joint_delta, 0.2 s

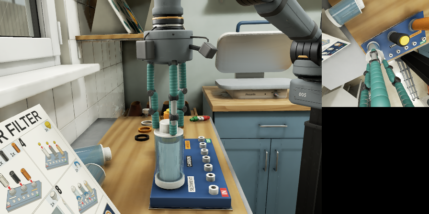R joints -12 15 49 51 -30 96 -13, 688 1 1031, 0 -1 -100, -33 -94 1, 50. Torso joints 793. Base. Camera 982 476 1207, -48 -84 -24, -86 50 -3

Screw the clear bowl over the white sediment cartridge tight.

R547438495510503497236500 B500500500
